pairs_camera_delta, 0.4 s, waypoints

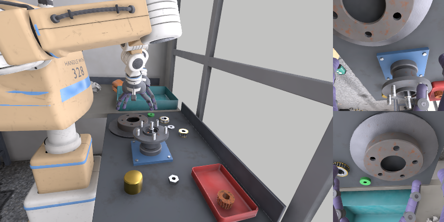R -140 -14 749, -11 70 71, -99 -2 -13, 126, tips 0 -74 146, 0 74 147. L -127 -22 811, -2 100 -1, 99 2 15, 126, tips 0 74 146, 0 -74 146. Base. Camera 427, 8 -92 -38

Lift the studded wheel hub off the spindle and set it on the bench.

R: position x=+74 y=+39 z=-120 rotation rx=+0.1 ry=-5.7 rz=-2.2 thumb thumb_x=+0 thumb_y=+0 thumb_z=+0 index index_x=+0 index_y=+1 index_z=+0 | L: position x=+53 y=+17 z=-114 rotation rx=+0.4 ry=-5.3 rz=-2.0 thumb thumb_x=+0 thumb_y=+1 thumb_z=+0 index index_x=+0 index_y=+0 index_z=+0 | base forward=+0 left=+0 turn_left=+0.0
